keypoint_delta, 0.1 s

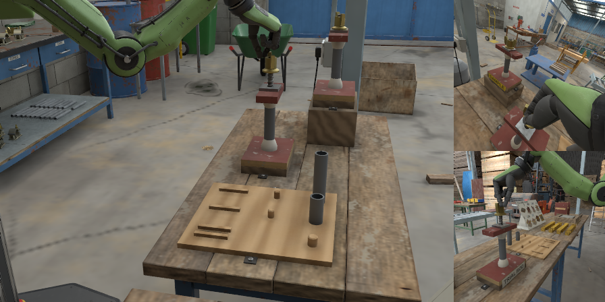R 90 243 1256, -2 97 26, 100 0 8, 0, tips 15 40 124, 17 50 125, 6 44 70, -10 40 62. Base. Camera 530, -1 38 93, 100 1 0

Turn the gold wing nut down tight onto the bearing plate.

R522502508496499499504499500t500505498i501496498m500500499r500501499 B500500500
